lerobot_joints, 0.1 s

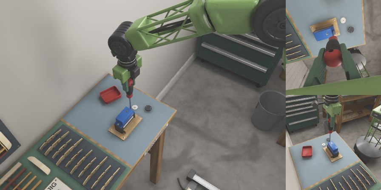R joints 3 36 89 0 55 12, 903 -52 1087, 0 0 -100, -26 -96 0, 31. Torso joints 641. Base. Camera 599 541 1886, 24 -57 -79, -93 -37 -1
{"j1.pos": 3.5, "j2.pos": 35.7, "j3.pos": 89.2, "j4.pos": -0.3, "j5.pos": 55.0, "j6.pos": 12.0, "grip.pos": 29, "t1.pos": 641.0, "forward.pos": 0.0, "left.pos": 0.0, "turn_left.pos": 0.0}

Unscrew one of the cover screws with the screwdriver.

{"j1.pos": 3.4, "j2.pos": 35.8, "j3.pos": 89.0, "j4.pos": -0.3, "j5.pos": 55.2, "j6.pos": 32.1, "grip.pos": 0, "t1.pos": 641.0, "forward.pos": -0.1, "left.pos": 0.1, "turn_left.pos": 0.0}
